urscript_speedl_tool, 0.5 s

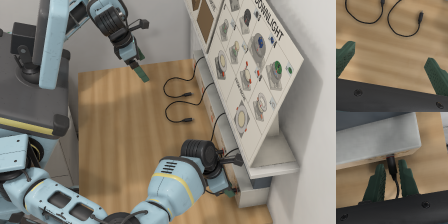R 144 1019 717, 45 89 8, 17 0 -99, 22. L -114 870 1111, 41 91 7, 16 0 -99, 110. Camera 1067, -2 70 72, 100 3 0

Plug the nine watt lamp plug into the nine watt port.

speedl(in_tool([-0.023, -0.001, -0.134, -0.01, -0.02, 0.00]), a=5) # right
rq_move(205) # right
speedl(in_tool([0.033, 0.058, 0.102, 0.00, 0.00, 0.00]), a=5) # left
rq_move(129) # left
